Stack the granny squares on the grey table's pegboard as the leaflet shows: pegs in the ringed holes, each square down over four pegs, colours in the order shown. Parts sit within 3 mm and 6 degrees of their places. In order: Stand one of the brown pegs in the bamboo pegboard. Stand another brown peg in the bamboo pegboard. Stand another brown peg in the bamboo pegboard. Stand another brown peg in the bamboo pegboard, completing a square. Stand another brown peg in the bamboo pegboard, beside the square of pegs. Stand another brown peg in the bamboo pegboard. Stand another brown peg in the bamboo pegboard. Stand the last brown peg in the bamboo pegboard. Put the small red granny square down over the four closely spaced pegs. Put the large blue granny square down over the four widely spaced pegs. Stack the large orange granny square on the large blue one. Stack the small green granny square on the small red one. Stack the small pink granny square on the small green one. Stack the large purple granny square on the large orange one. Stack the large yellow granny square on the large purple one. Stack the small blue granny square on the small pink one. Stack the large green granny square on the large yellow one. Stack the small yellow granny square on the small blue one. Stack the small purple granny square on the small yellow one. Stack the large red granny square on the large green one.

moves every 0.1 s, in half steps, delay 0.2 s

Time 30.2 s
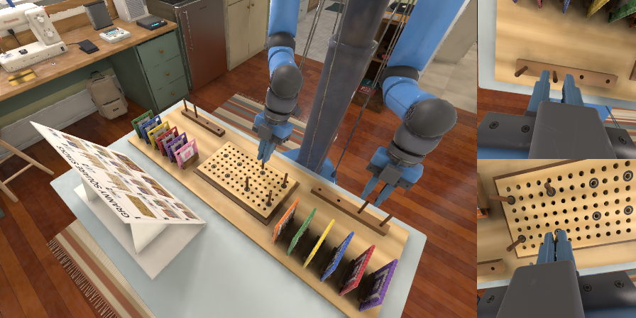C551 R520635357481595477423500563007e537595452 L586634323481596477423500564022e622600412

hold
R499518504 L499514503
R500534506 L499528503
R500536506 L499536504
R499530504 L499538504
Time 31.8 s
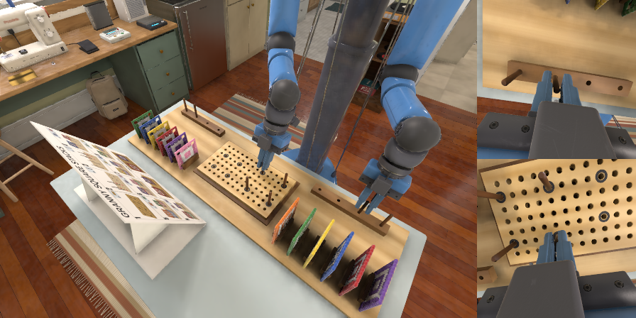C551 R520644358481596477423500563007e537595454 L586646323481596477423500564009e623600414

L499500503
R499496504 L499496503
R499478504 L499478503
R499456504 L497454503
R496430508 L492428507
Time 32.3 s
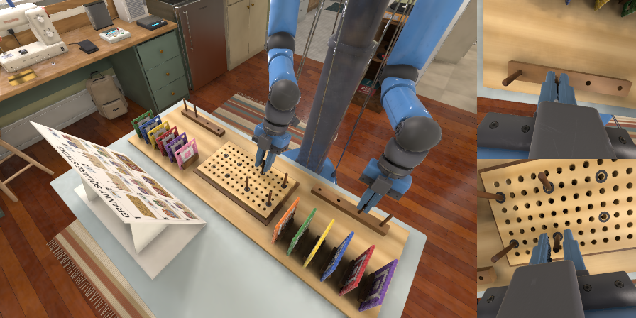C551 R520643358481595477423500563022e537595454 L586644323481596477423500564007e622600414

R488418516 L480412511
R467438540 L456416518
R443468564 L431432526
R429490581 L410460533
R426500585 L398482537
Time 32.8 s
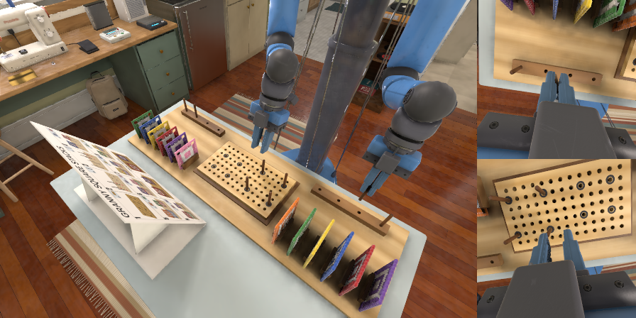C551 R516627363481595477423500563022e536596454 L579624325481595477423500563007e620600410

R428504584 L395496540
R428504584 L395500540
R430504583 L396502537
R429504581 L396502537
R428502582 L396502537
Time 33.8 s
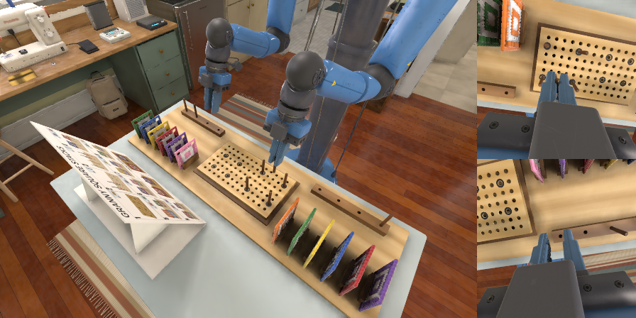C551 R475626410482595476423501563022e536600480 L520621345482596477423501563007e594594398

R433514578 L402510535
R440524569 L408520534
R462534544 L429540527
R483540518 L454558519
R498528507 L478560509
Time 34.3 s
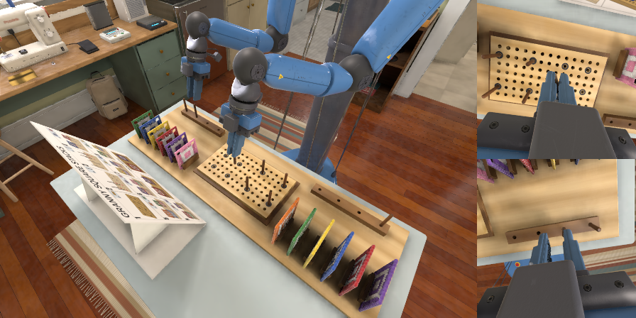C551 R459631427482595476423501563022e535600481 L495625354482596477423501563007e578587398

R501510504 L492550502
L501530502
hold
hold
hold
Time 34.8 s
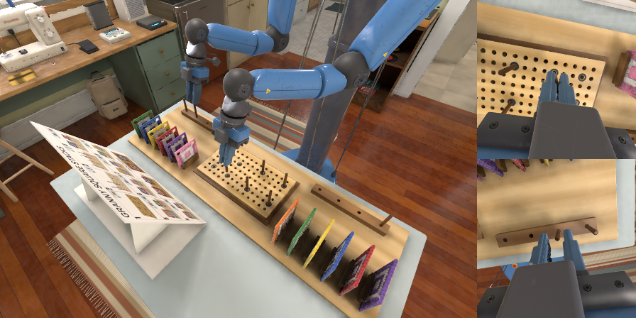C551 R459634428481595477423500563022e536600481 L492635355481596477423500564007e577586398

R499516503 L500518500
R499530503 L500534500
R501538502 L501534502
R499540503 L499528503
R499538504 L499524504
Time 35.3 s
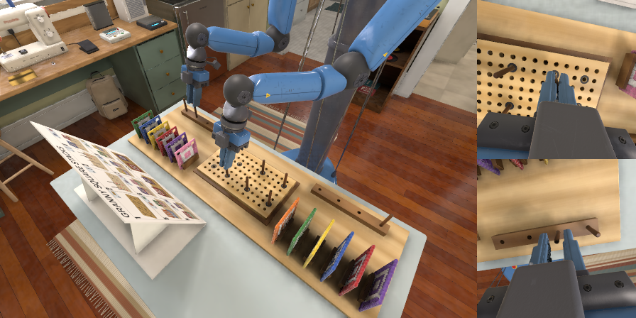C551 R458638428481595477423500563022e537600481 L492640355481596477423500564007e577586398

R499530504 L499522504
R499518504 L501514502
R499508503 L501506502
hold
hold
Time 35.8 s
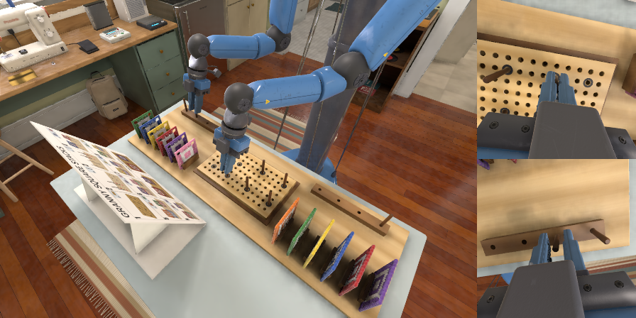C551 R458645428481595477423500563022e538600482 L492645355481595477423500564007e577586398

R499502503500500500478 L499504503500500500515
hold
hold
hold
hold
hold
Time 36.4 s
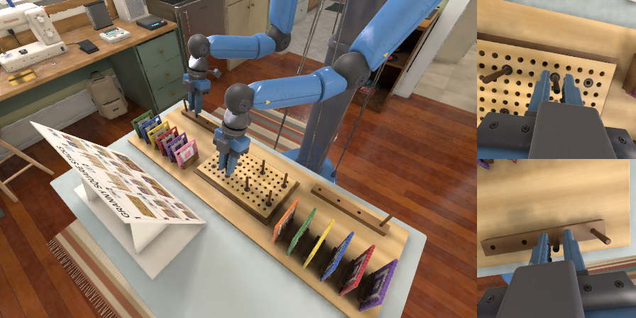C551 R458645428481595477423500563016e538600482 L492645355481595477423500564022e577587398

R499498504 L501496504
R499478504 L501480504
R500456500 L501458502
R505440482 L503432501
R514436460 L510420499
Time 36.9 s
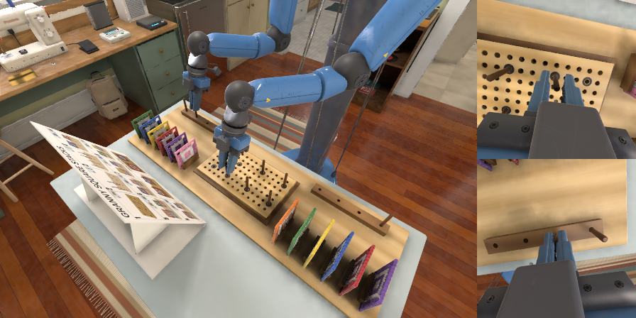C551 R458642428481595477423500563007e538600482 L492642355481595477423500564022e578587398

R524458431 L542438487
R532486410 L573466472
R537500400 L592488466
R537502398 L596500465
R535502400 L598504465
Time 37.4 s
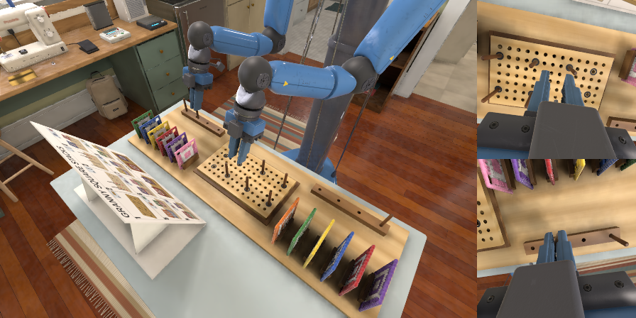C551 R465631407481596478423500564007e531600476 L506626349481595477423499564022e587591398

R533502401 L596502465
R533502401 L597502467
R535500400 L597502467
R534500403 L596502465
R533504412 L596502465
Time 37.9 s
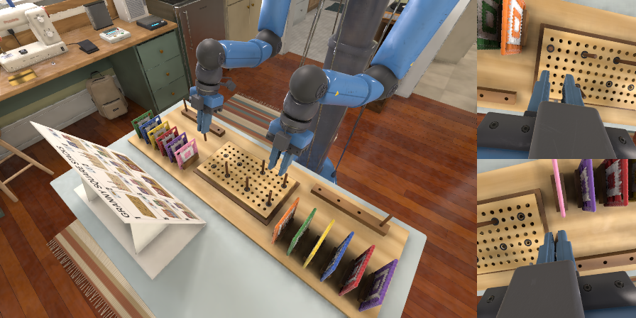C551 R474631382481596478423500564007e527597464 L530626340480595477423499564022e601596400

R521516441 L594504466
R510528472 L594502466
R502522493 L595500468
L595500468
R500502506 L594500466
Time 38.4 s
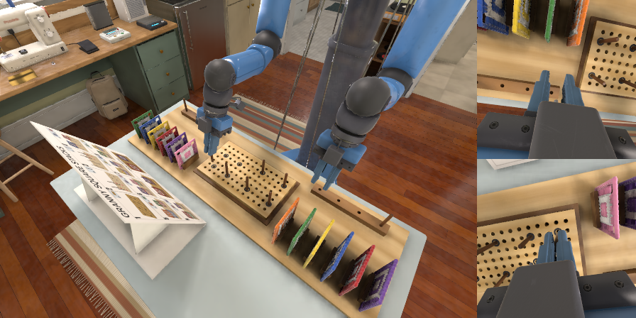C551 R480635364481596477423500563007e524593452 L560626328480595478423499564022e615599404

L596502465
L596502465
L594504466
L588512468
L577522473
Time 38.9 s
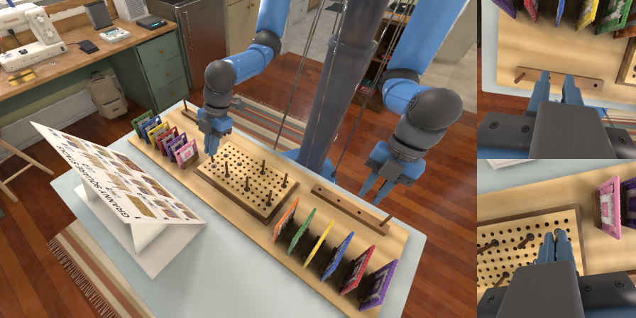C551 R481635364481595477423500563007e524594452 L583627319480595477423499564022e619600405

L548534485
L518538496
L503524503
L499508503
hold
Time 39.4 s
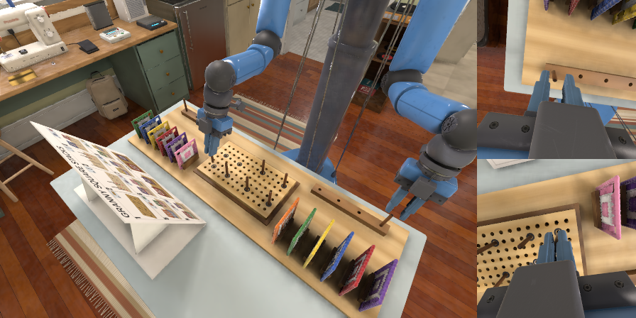C551 R481635364481595477423500563007e524594452 L598634314481595478423499564022e621600405

L499500503
R499504503 L499502504
R501518502 L499514504
R501532504 L499528503
R501532504 L499536503
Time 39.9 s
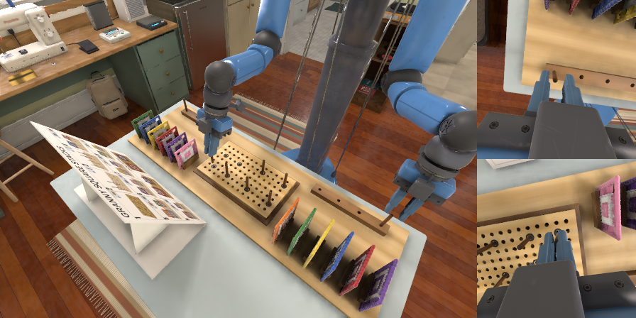C551 R480636364481595477423500563007e524594452 L598635314481595477423500564022e621600406

R499528504 L499538504
R499526503 L499536504
R499524503 L499530504
R499514504 L499516504
hold
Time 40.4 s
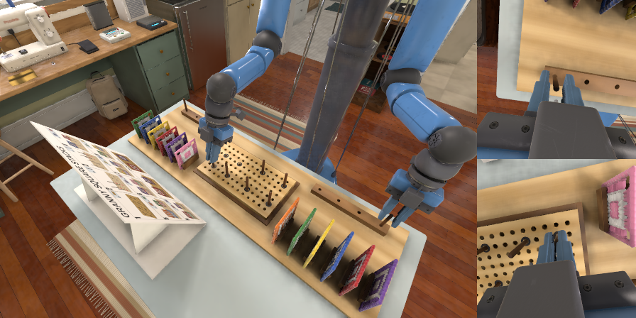C551 R481644364481596477423500563007e525594453 L597644314481595477423500564022e621600408

hold
hold
hold
R499504504502500499515 L499500503499500498478
hold
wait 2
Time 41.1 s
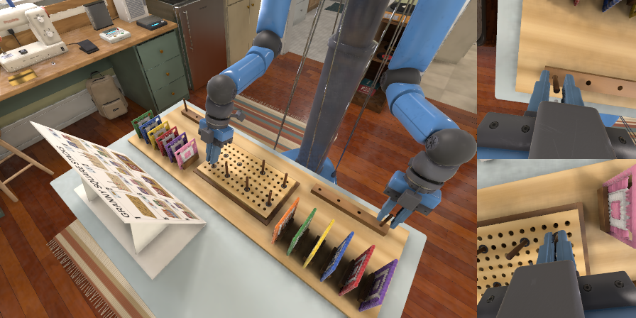C551 R481644364481596477423500563007e525594453 L598645314482596477423500564022e621600408

hold
hold
R499488503 L499488503
R501468502 L499468504
R499444504 L496442506
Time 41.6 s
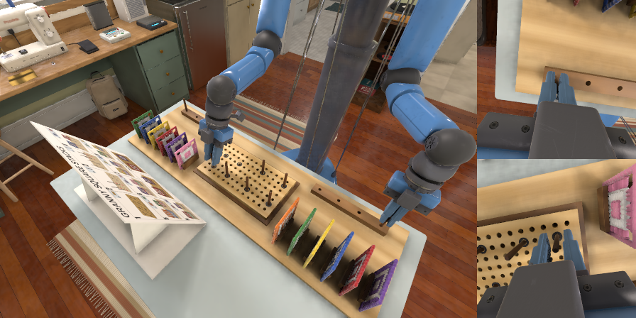C551 R481644364481596478423500563022e525594453 L597644314482596477423500564007e621600408

R497420509 L490418507
R486424530 L472412517
R470454564 L447422532
R458482591 L426446545
R454496599 L411472551
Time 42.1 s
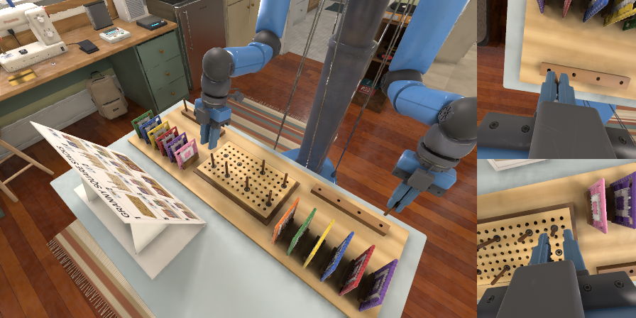C551 R478627371481596477423500563022e524594455 L591624317482596477423501563007e620600405

R455502601 L404490556
R455504601 L404498556501500502500
R454504599 L406502555
R455504596 L406502553
R456504598 L404502554
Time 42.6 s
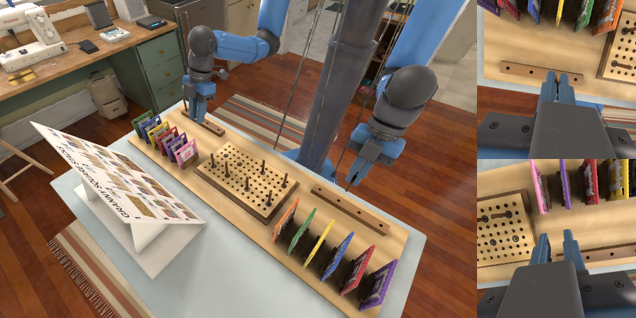C551 R465626397481596477423500563022e526598469 L567620331482596477422501563007e617600406

R454504599 L404502554
R454502599 L404502556
R454504599 L404502556
R456510594 L404500556
R459518589 L404500554
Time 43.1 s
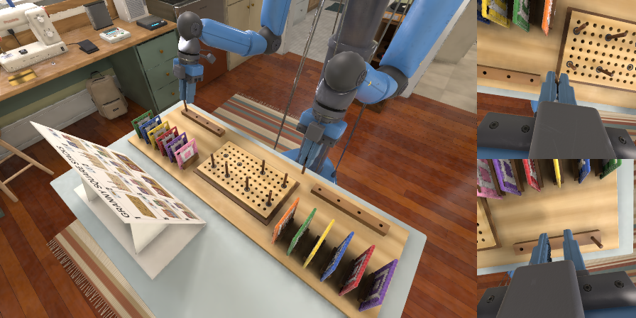C551 R453626423481596477423500563022e528599477 L541621345482596477422501563007e609599404

R469528569 L406502553
R484540536 L406502553
R495536512 L408506553
R499518504 L411512551
L426530545
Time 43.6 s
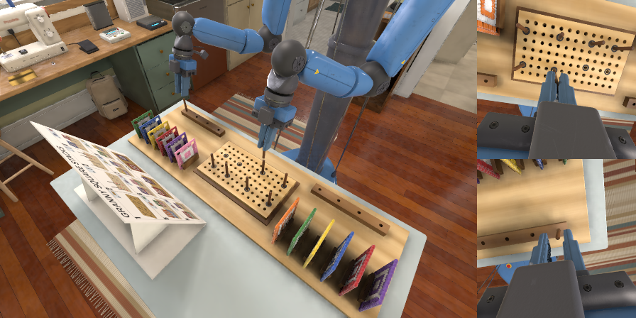C551 R447634437482596477423500563022e529600479 L515621359482596477422501563007e593595403

L445550532
L468560519
L487556511
L497540505
L501520502
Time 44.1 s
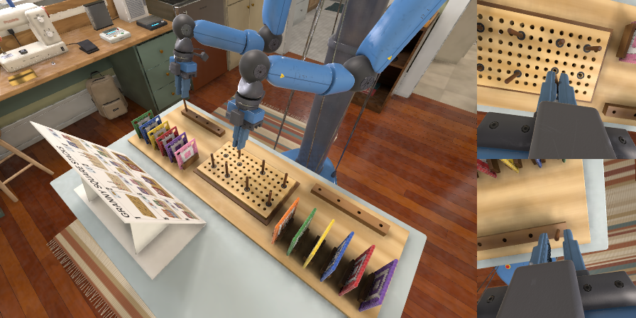C551 R447634437481596478423500563022e530600479 L501633366482596477423500563007e587592404

hold
hold
hold
hold
R499516503 L501516502
R499532503 L501532502
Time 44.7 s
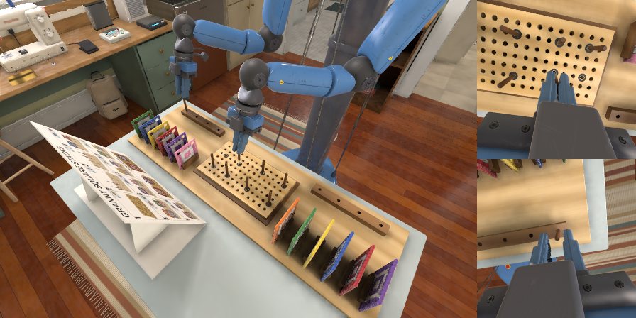C551 R447634437481596478423500563022e530600479 L501635366481596477423500563007e587593404

R499540503 L501536502
R499540503 L501528502
R501536504 L499524504
R501532504 L499522504
R499520503 L499514503
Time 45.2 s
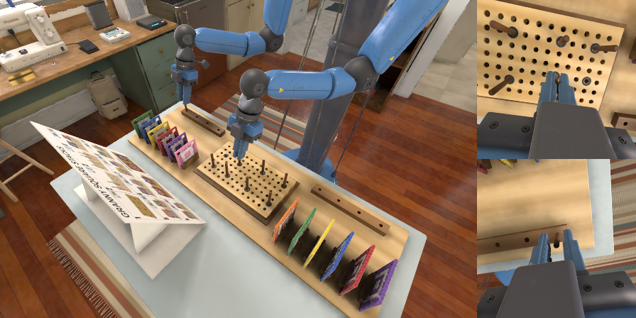C551 R447643437481596478423500563022e531600480 L502643366481596477423500563007e588593405

hold
hold
R499502503500500500478 L501504502500500500515
hold
hold
hold
